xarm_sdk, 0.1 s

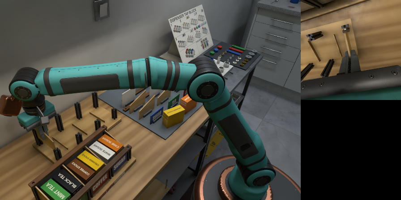R 690 629 111, -1 -1 -100, -6 100 -1, 3. Camera 20 881 780, 48 -62 -62, -77 -64 5
arm.set_servo_cartesian([689.9, 629.0, 110.9, -179.4, -0.3, -176.8])
arm.set_gripper_position(24)

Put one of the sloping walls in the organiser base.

arm.set_servo_cartesian([689.0, 629.6, 78.7, -179.6, -0.3, -176.7])
arm.set_gripper_position(2)
